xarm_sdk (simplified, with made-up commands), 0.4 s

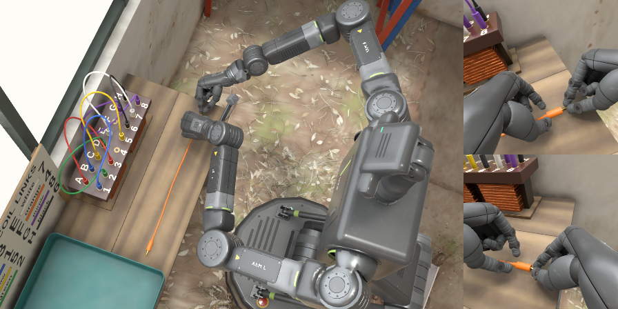R 495 -236 21, 0 67 -74, 100 0 0, 0, tips 15 39 124, 17 51 125, 7 43 69, -10 41 61, -21 40 55. L 495 -185 31, 0 -37 -93, -100 0 0, 6, tips 15 -32 124, 16 -62 126, 6 -44 74, -10 -40 66, -21 -39 59. Base. Camera 341 439 1509, 1 -35 -94, -94 -32 10
right.set_servo_cartesian([495.4, -235.6, 20.8, -180.0, -42.0, 89.8])
right.set_gripper_position(0)
right.move_thumb(14.8, 39.3, 123.9)
right.move_index(16.7, 50.9, 125.4)
right.move_middle(6.5, 43.4, 68.7)
right.move_ring(-9.5, 41.0, 61.1)
right.move_little(-21.2, 40.3, 55.3)
left.set_servo_cartesian([494.7, -184.5, 30.7, 179.8, -21.8, -89.8])
left.set_gripper_position(54)
left.move_thumb(14.8, -31.7, 124.0)
left.move_index(15.6, -61.7, 125.7)
left.move_middle(6.4, -43.9, 73.8)
left.move_ring(-9.7, -40.0, 65.7)
left.move_little(-21.4, -38.9, 59.1)
base.move(0.0, 0.0, 0.0)

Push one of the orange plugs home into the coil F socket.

right.set_servo_cartesian([495.0, -234.0, 11.7, -179.9, -42.0, 89.7])
right.move_thumb(16.0, 42.8, 122.9)
right.move_index(17.2, 47.7, 124.4)
right.move_middle(6.5, 43.4, 68.6)
right.move_ring(-9.6, 41.2, 61.6)
right.move_little(-20.9, 40.0, 55.6)
left.set_servo_cartesian([494.3, -185.2, 20.1, 179.8, -21.9, -90.0])
left.set_gripper_position(53)
left.move_thumb(14.6, -31.5, 124.0)
left.move_index(15.7, -61.1, 125.1)
left.move_middle(6.3, -43.9, 73.8)
left.move_ring(-9.7, -40.0, 64.9)
left.move_little(-21.2, -38.9, 59.2)
base.move(0.1, 0.0, 0.0)
